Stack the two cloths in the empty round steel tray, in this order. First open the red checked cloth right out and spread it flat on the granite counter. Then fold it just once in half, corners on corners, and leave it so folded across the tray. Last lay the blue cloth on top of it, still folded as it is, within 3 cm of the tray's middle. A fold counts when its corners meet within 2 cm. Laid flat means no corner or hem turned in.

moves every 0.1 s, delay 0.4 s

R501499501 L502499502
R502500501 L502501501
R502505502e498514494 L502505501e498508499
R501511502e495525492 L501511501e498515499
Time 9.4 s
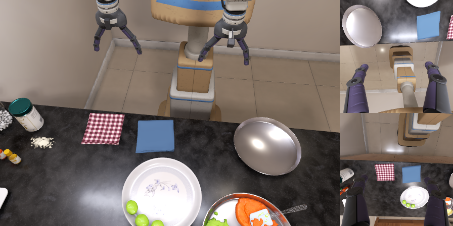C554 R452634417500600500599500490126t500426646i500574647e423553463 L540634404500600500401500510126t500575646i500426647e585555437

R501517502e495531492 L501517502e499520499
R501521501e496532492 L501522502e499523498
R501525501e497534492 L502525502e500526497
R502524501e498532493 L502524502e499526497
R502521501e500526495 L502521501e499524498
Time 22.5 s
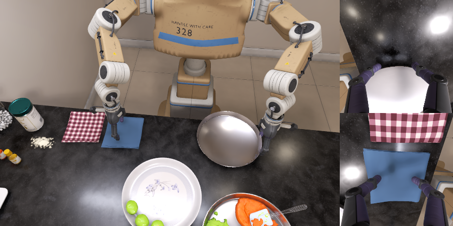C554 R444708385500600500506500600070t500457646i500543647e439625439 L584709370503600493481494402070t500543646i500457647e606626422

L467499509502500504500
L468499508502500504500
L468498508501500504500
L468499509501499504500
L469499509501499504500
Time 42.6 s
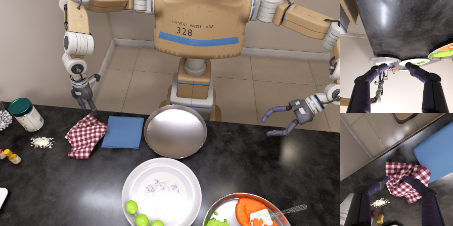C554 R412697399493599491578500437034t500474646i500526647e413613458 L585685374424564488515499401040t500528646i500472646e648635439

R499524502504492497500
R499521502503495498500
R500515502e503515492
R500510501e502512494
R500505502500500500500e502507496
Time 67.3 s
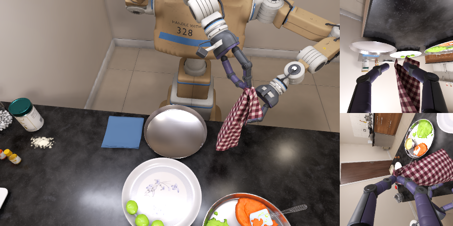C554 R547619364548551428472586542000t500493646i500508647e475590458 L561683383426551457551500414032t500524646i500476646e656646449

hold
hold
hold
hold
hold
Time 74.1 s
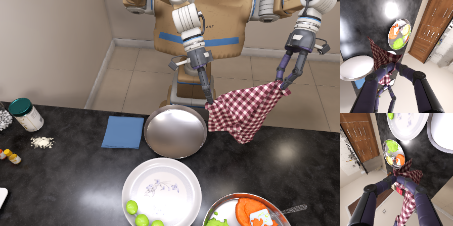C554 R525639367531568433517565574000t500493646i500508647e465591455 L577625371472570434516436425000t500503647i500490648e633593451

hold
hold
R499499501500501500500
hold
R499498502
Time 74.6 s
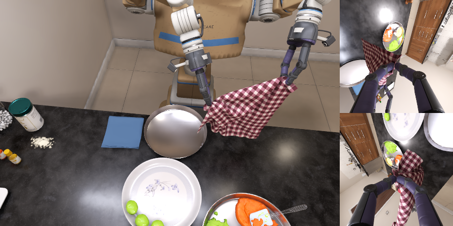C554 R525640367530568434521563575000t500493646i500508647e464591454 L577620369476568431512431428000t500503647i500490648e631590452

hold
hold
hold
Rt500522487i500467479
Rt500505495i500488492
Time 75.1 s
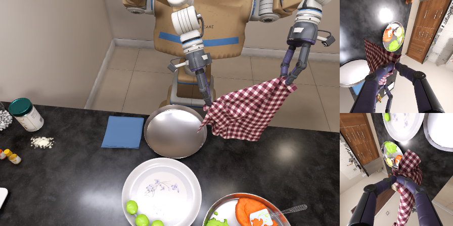C554 R524640367530568433521563574000t500493646i500508647e464591454 L577620369476568431512431428000t500503647i500490648e631590452

Rt500486500i500511499
Rt500481500i500518500
Rt500481501i500521501
Rt500491500i500512501
Rt500498500
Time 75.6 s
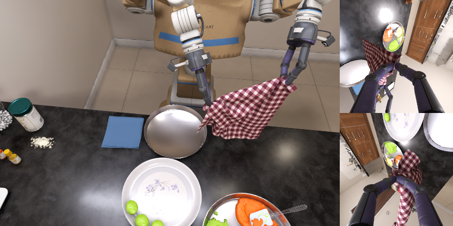C554 R524640367530568433521563574000t500492646i500508647e464591454 L577620369476568431512431428000t500503647i500490648e631590452

hold
hold
hold
hold
hold
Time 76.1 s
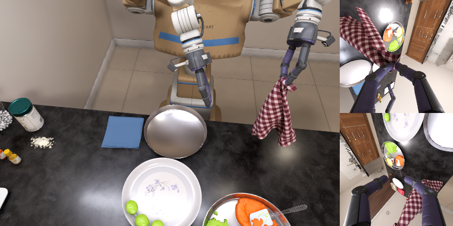C554 R524640367530568433522563574037t500472646i500526646e464591454 L577621369476568431512431428000t500503647i500490648e631590452

R497502503502500497500
R494507506507501492500
R490511509513502487500
R487514511517503484500
R487516513519504482500 L498500501
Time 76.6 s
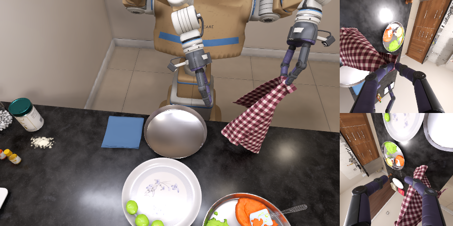C554 R524640367530568433521563574037t500473646i500526646e464591454 L577620369476568431512431428000t500503647i500490648e631590452

R487517513519503481500 L496502501501500500500
R490524514517503482500 L495504501
R494532516514503483500 L493506501501500501500
R501537516509502485500 L492507501502500501500
R508539514505501488500e479531491 L491507501
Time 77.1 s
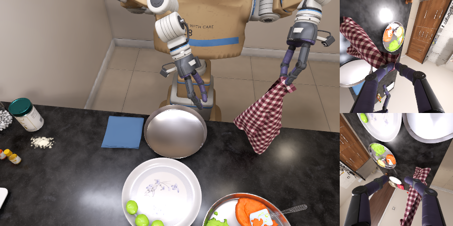C554 R520647371544574449537537585037t500473646i500526646e452596450 L577621369476568431512431428000t500503647i500490648e631590451

R513539512502501491500 L492506501502500500500
R516540511500502492500 L494505501
R514536510500502493500 L497503501
R510528508500501495500
R507517506500501497500
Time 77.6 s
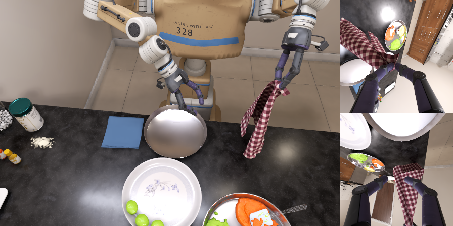C554 R520664378562569462547506588037t500473646i500526646e436611445 L573625369476570433512434426000t500503647i500490648e629591449

R503507504
hold
hold
L499499501
hold
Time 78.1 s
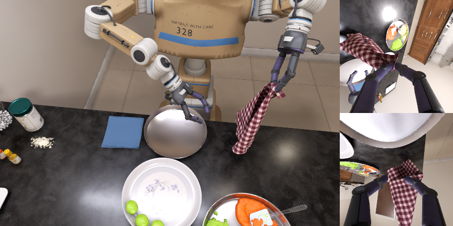C554 R526681382568562461550500587037t500473646i500526646e434624441 L572627369476571434512435425000t500503647i500490648e628592448

hold
R500498500
hold
hold
hold
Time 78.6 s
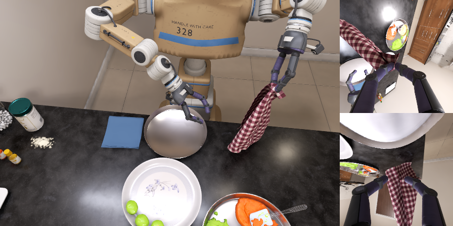C554 R526682382568562461550500587037t500473646i500526646e434625441 L572627368476571434512435425000t500503647i500490648e628592448

hold
hold
hold
hold
hold
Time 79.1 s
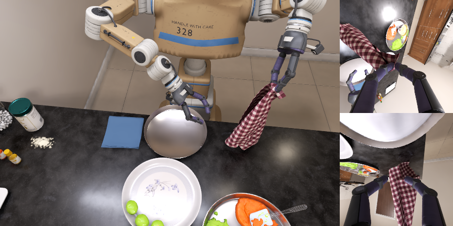C554 R527681382568562461550500587037t500473646i500526646e434625441 L572627368476571434512435425000t500503647i500490648e628592448

hold
hold
hold
hold
hold
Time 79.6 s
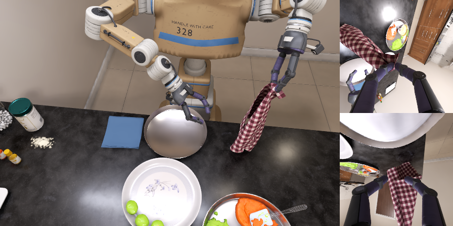C554 R527681382568562461550500587037t500473646i500526646e434625441 L572627368476571434512435425000t500503647i500490648e628592448

hold
hold
hold
hold
hold
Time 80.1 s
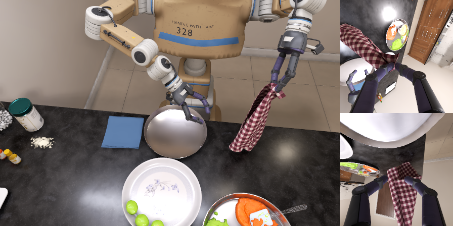C554 R527681382568562461550500587037t500473646i500526646e434625441 L572627368476571434512435425000t500503647i500490648e628592448

hold
hold
hold
hold
hold
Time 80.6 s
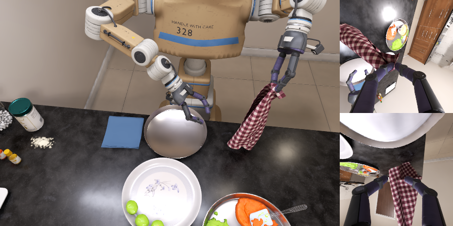C554 R527681382568562461550500587037t500473646i500526646e434625441 L572627368476571434512435425000t500503647i500490648e628592448

hold
hold
hold
hold
hold
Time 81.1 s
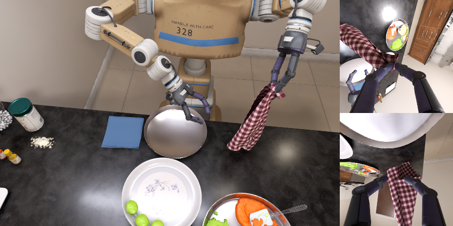C554 R527681382568562461550500587037t500473646i500526646e434625441 L572627368476571434512435425000t500503647i500490648e628592448

hold
hold
hold
hold
L500494502497504496500
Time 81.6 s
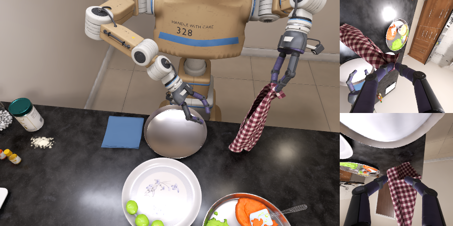C554 R527681382568562461550500587037t500473646i500526646e434625441 L572627368476571434512435425000t500503647i500490648e628592448

L500488502494508491500
L499482502491511486500
L499480502489514483500
L499481502488515482500
L499486503488515481500
L499492502489515481500
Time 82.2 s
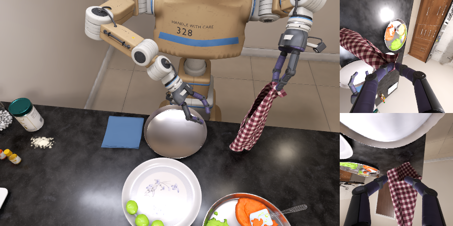C554 R527681382568562461550500587037t500473646i500526646e434625441 L572624368476570432504431428000t500503647i500490648e628591449

L500497502490515481500
L499498502491514481500e500497504
L499499502491514480500
L499499502491514479500
L499499502492514479500
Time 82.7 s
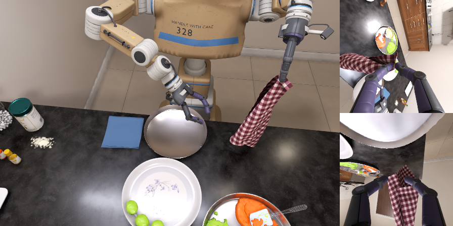C554 R527681382568562461550500587037t500473646i500526646e434625441 L572617369479563425462424447000t500504647i500490648e627587453

L499498502493514479500
L500500502494514480500
L500504502496511484500
L500508501499507490500
L499511501500504494500
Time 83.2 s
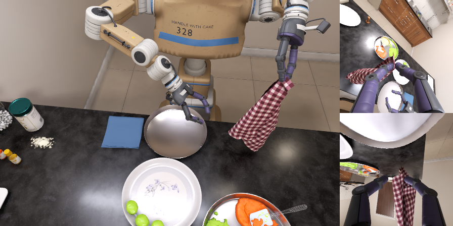C554 R527681382568562461550500587037t500473646i500526646e434625440 L572617369482558421425440473000t500504647i500490648e627586455

L499512501500503496500
L500511502500502497500
L500511502500502498500e501502497
L499509502500502498500
L499507502500502498500
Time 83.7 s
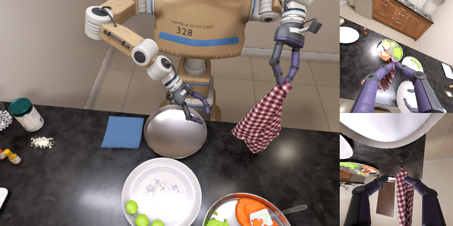C554 R527681382568562461550500587037t500473646i500526646e434625440 L572620369483559421409460491000t500503647i500490648e627586455

hold
L500500501
hold
hold
hold
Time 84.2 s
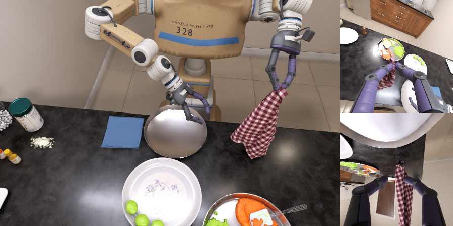C554 R527681382568562461550500587037t500473646i500526646e434625440 L572626369482559422407465494000t500503647i500490648e628587454

hold
L500498502
hold
hold
hold
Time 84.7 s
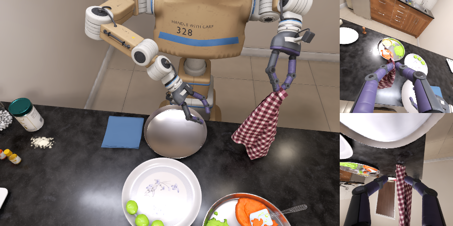C554 R527681382568562461550500587037t500473646i500526646e434625440 L572627369482560422407465494000t500503647i500490648e629587454

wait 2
R501498501i500499500
R508495501499498499500t500504500i500495500
R516491500499496498500
R525486499499495497500t500504500i500496500
R530483499499494497500i500496499
R532482499498494497500t500508498i500488497
R533482499498493497500t500502499i500496499
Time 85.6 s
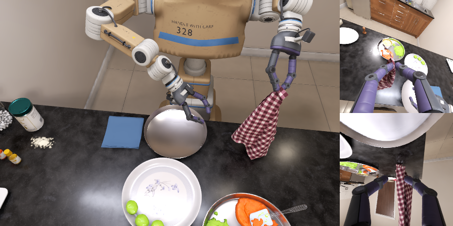C554 R528681382569562461549500587034t500474646i500525646e435625440 L572627369482560422407465494000t500503647i500490648e629587454

R533482499498493496500t500499501i500503501e528499495
R531482499498494496500e528499496
R526485500499495497500e526499497
R520488500499496498500
R510492501
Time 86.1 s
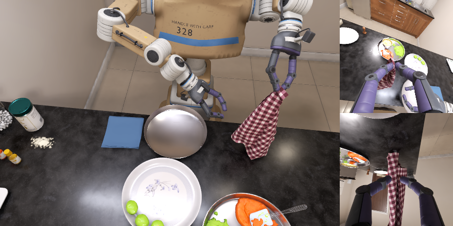C554 R544673381576557468539500592016t500482645i500515645e446624437 L572627369482560422407465494000t500503647i500490648e629587454

R503496501
hold
hold
hold
hold
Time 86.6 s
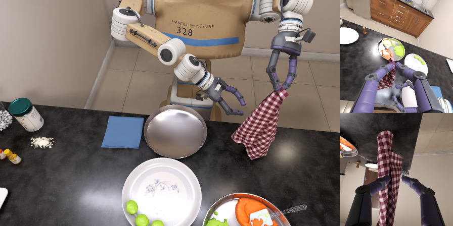C554 R557667380580554474531500595025t500478646i500521646e457623436 L572627369482560422407465494000t500503647i500490648e629587454

R504499501
R509499499
R514499498
R517500497
R518501497
R517503497499500499500
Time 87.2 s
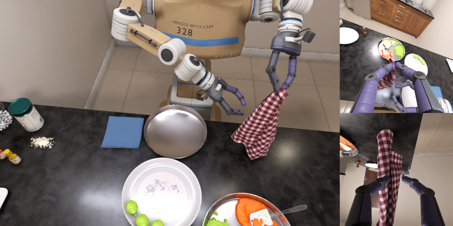C554 R558666380580553474531500595025t500478646i500521646e458623436 L572627369482560422407465494000t500503647i500490648e629587454

R511507498
R505512500499501498500
R501515501
R499516501
R497516501500500501500
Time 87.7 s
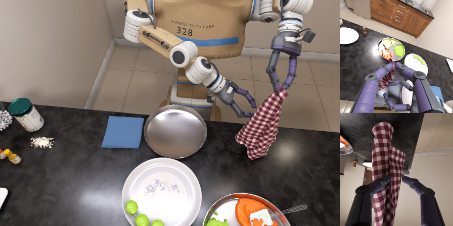C554 R567668378581553474530500595025t500478646i500521646e469626436 L572627369482560422407465494000t500503647i500490648e629587454

R495516501
R495513502
R496509502
R497505502
hold
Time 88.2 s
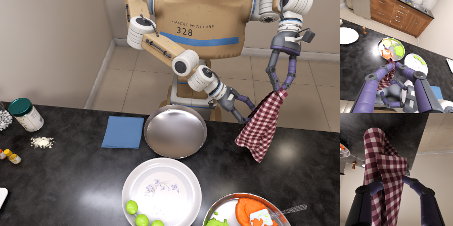C554 R569676377581552474531500595025t500478646i500521646e470631436 L572627369482560422407465494000t500503647i500490648e629587454

hold
hold
hold
hold
R498498502
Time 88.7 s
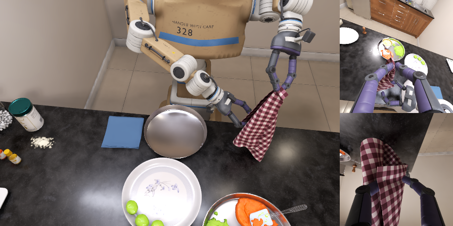C554 R567681377581553474531500595025t500478646i500521646e469634435 L572627369482560422407465494000t500503647i500490648e629587454

hold
hold
R499498502
hold
hold
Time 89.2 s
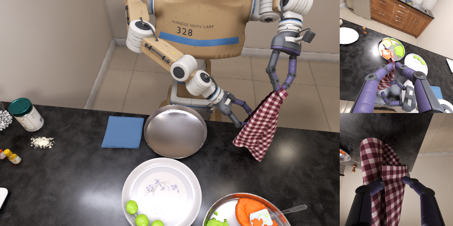C554 R567681377581553474531500595025t500478646i500521646e469634435 L572627369482560422407465494000t500503647i500490648e629587454

hold
R495501501t500505500i500496500
R492504501
R491504501t500506500i500496500
R494502501t500506500i500496500
R496501501t500505500i500496500
Rt500506500i500496500
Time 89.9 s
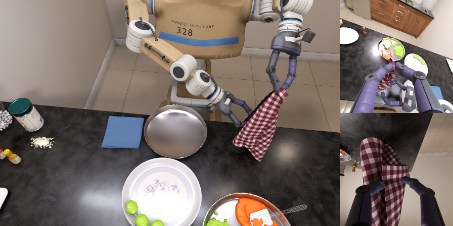C554 R567681377581553474531500595024t500480646i500520646e468634435 L572627369482560422407465494000t500503647i500490648e629587454

Rt500505500i500495500
R499498502t500506500i500495500
Rt500506500i500495500
Rt500506500i500495500
Rt500506500i500494500
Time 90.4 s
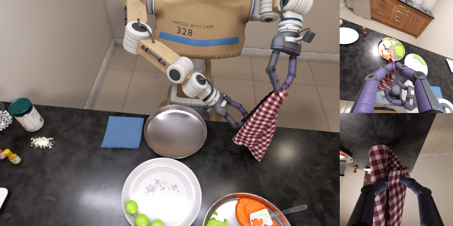C554 R564683377581553474531500595008t500489646i500514646e466635435 L572627369482560422407465494000t500503647i500490648e629587454

Rt500505499i500493499
Rt500509496i500489496
Rt500519489i500474486
Rt500528482i500462475
Rt500530480i500459471
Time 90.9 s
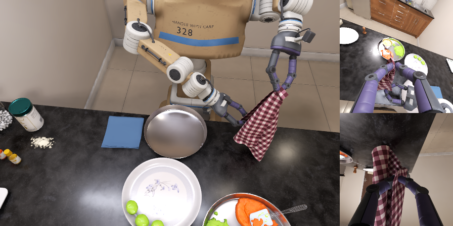C554 R564683377581553474531500595000t500495648i500511648e466635435 L572627369482560422407465494000t500503647i500490648e629587454

Ri500459472
hold
hold
hold
hold
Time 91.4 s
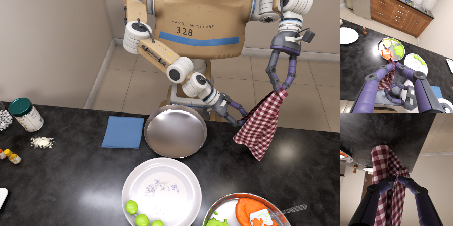C554 R564683377581553474531500595000t500496647i500511648e466635435 L572627369482560422407465494000t500503647i500490648e629587454

R494492502498500504500 L503498500502494503500
R489484503496501508500 L508499498504488506500
R483476504494501511500 L512499497505483509500
R481474504492501513500 L515499496506480512500
R480472504491501515500 L516499495507478513500
R480471504491502515500 L517499494507477513500
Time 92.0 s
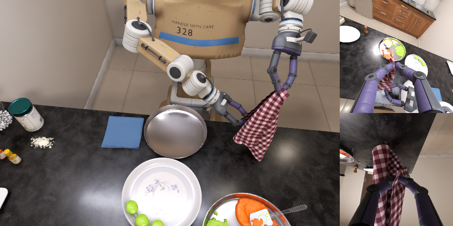C554 R563681377579555472531503595000t500496647i500511648e466634435 L574627368485561422408462488000t500503647i500490648e628587454

R482470504492502514500e507464515 L517499494506478512500
R484469503492502514500e511466517 L517500494505478512500
R487467501491503513500e514470517 L518500493504478512500e486497497
R489464497490503511500e515475517 L518501492502478512500e487497498
R491465491490502509500e515481515 L516500492500480511500
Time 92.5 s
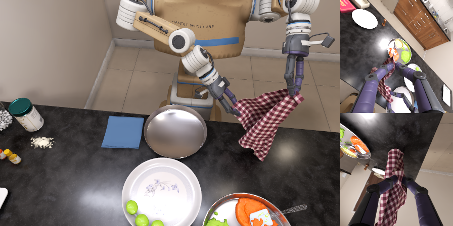C554 R553668378563567461530525592000t500496647i500511648e464615439 L583627365499568427430447452000t500503647i500490648e623586452

R492466485488501507500t500528482 L515501491499481510500
R493468482487500505500 L514501491498482509500
R492469481487500504500 L513502491498482510500
R492470480487500503500 L512501492497482510500
R493469480487500503500 L513501492497483509500e491503493
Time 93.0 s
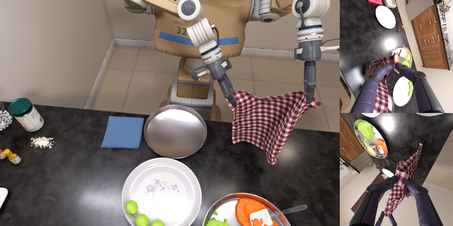C554 R547650375547570446527547584000t500497646i500511648e469599448 L593628360511572432467438429000t500503647i500490648e618585450

R493473484489500503500 L511500494498485508500e489501496
R495480490491500503500 L508499496499489506500e490501496
R496487495 L504499498499493503500
hold
R499498501499500500500
